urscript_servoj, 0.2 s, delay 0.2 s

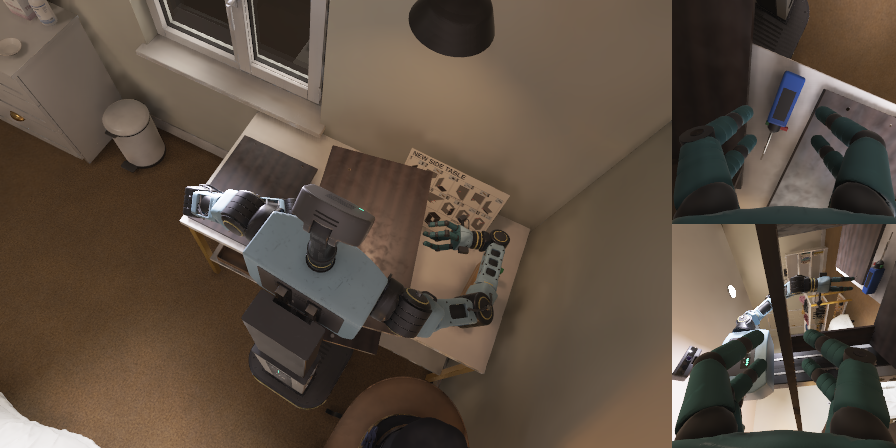R joints 39 42 -47 56 143 -110 80, 419 -207 1168, -43 90 1, -12 -5 -99, 40, tips 18 -28 131, 19 28 131, -19 29 131, -19 -28 131. L joints 0 52 -52 111 36 -72 -14, 245 224 885, -10 -2 -99, -43 90 3, 64, tips 18 40 131, 19 -40 131, -19 -40 131, -19 40 131. Torso joints 934. Base. Camera -253 -136 2448, 38 14 -91, 52 -85 8
servoj([0.6879, 0.7346, -0.8223, 0.9749, 2.4871, -1.9245, 1.4019]) # right
rq_move(163) # right
set_thumb([0.018, -0.028, 0.131]) # right
set_index([0.019, 0.028, 0.131]) # right
set_middle([-0.019, 0.029, 0.131]) # right
set_ring([-0.019, -0.028, 0.131]) # right
servoj([-0.0023, 0.9070, -0.9144, 1.9445, 0.6356, -1.2548, -0.2370]) # left
rq_move(109) # left
set_thumb([0.018, 0.040, 0.131]) # left
set_index([0.019, -0.040, 0.131]) # left
set_middle([-0.019, -0.040, 0.131]) # left
set_ring([-0.019, 0.040, 0.131]) # left
set_torso([0.934])
set_base([0.000, 0.000, 0.0000])

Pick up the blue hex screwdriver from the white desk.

rq_move(162) # right
set_thumb([0.018, -0.029, 0.131]) # right
servoj([-0.0930, 0.9129, -1.0264, 1.9253, 0.2194, -1.0390, -0.2448]) # left
rq_move(108) # left
set_thumb([0.018, 0.041, 0.131]) # left
set_base([0.000, 0.000, 0.0001])
